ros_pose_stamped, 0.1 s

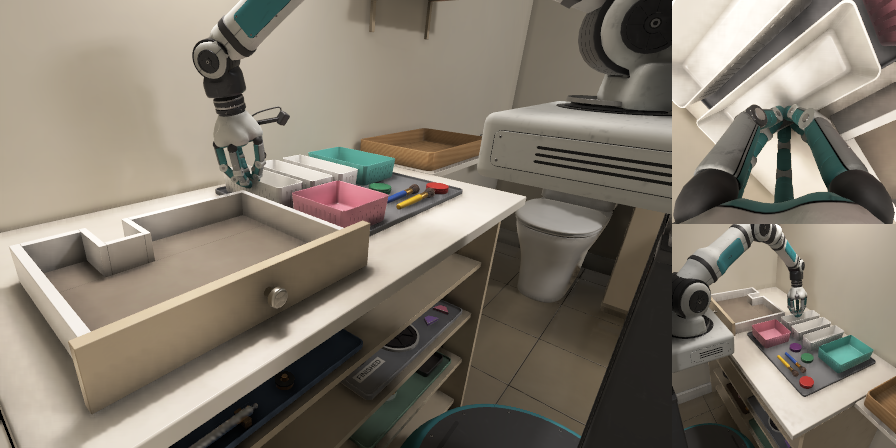R 668 188 860, -1 -24 -97, 3 97 -24, 11, tips 0 -10 147, 9 -2 148, 9 13 147, -9 13 147, -9 -2 148. Base. Camera -16 703 1103, 59 -71 -38, -76 -65 4
pose: {position: {x: 0.6680, y: 0.1876, z: 0.8604}, orientation: {x: -0.018, y: -0.993, z: 0.121, w: 0.003}}
gripper: {position: 0.0114}
thumb: {thumb_x: 0.0000, thumb_y: -0.0097, thumb_z: 0.1474}
index: {index_x: 0.0089, index_y: -0.0021, index_z: 0.1484}
middle: {middle_x: 0.0088, middle_y: 0.0130, middle_z: 0.1465}
ring: {ring_x: -0.0091, ring_y: 0.0128, ring_z: 0.1470}
little: {little_x: -0.0093, little_y: -0.0024, little_z: 0.1480}
base: {forward: 0.0000, left: 0.0000, turn_left: 0.000}

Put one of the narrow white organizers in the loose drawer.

pose: {position: {x: 0.6674, y: 0.1876, z: 0.8788}, orientation: {x: -0.018, y: -0.993, z: 0.121, w: 0.003}}
gripper: {position: 0.0000}
thumb: {thumb_x: 0.0000, thumb_y: -0.0049, thumb_z: 0.1449}
index: {index_x: 0.0017, index_y: -0.0005, index_z: 0.1437}
middle: {middle_x: 0.0067, middle_y: 0.0087, middle_z: 0.1446}
ring: {ring_x: -0.0063, ring_y: 0.0078, ring_z: 0.1447}
little: {little_x: -0.0033, little_y: -0.0014, little_z: 0.1439}
base: {forward: -0.0001, left: 0.0000, turn_left: 0.000}
